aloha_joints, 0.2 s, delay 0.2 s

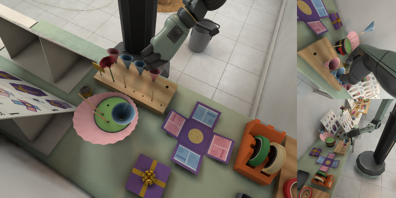R joints -37 15 86 -49 -100 36, 549 145 910, -19 -51 -84, 94 -35 0, 30, tips 19 22 149, 20 90 150, 8 52 89, -13 48 80. Torso joints 749. Camera 944 165 1369, -46 -2 -89, -11 99 4
[-0.638, 0.268, 1.505, -0.854, -1.738, 0.628, 0.26, 0.019, 0.022, 0.149, 0.020, 0.090, 0.150, 0.008, 0.052, 0.089, -0.013, 0.048, 0.080, 0.749]

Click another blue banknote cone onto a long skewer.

[-0.615, 0.218, 1.454, -0.843, -1.652, 0.689, 0.26, 0.019, 0.022, 0.149, 0.020, 0.090, 0.150, 0.008, 0.052, 0.089, -0.013, 0.049, 0.079, 0.749]
